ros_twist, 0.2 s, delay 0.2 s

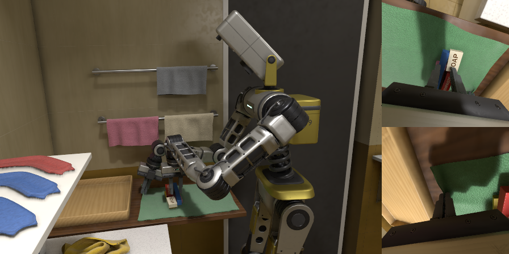R 554 -109 26, 37 6 -93, -92 -13 -38, 2. L 407 -14 69, 2 -8 -100, 98 17 0, 25. Base. Camera 361 1012 571, -2 -97 -23, -100 3 -3

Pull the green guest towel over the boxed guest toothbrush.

right_twist: {linear: {x: 0.000, y: 0.000, z: 0.000}, angular: {x: 0.00, y: 0.00, z: 0.00}}
right_gripper: {position: 0.000}
left_twist: {linear: {x: 0.173, y: 0.068, z: 0.001}, angular: {x: 0.12, y: 0.01, z: -0.07}}
left_gripper: {position: 0.025}
cmd_vel: {linear: {x: 0.000, y: 0.000}, angular: {z: 0.00}}
